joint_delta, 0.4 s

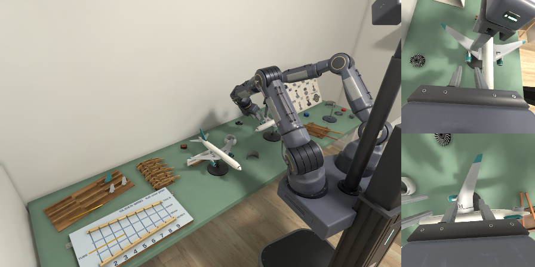R joints -14 51 3 72 -23 60 19, 585 -69 130, 7 6 -100, 14 -99 -5, 51. L joints -16 52 -19 74 39 60 88, 580 32 137, 1 -61 -79, -97 -20 14, 29. Torso joints 511. Base. Camera -464 865 848, 77 -35 -53, -42 -91 -1

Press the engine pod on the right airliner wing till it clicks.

R469510488497486502531520 L500498499498498504502500 B500500500
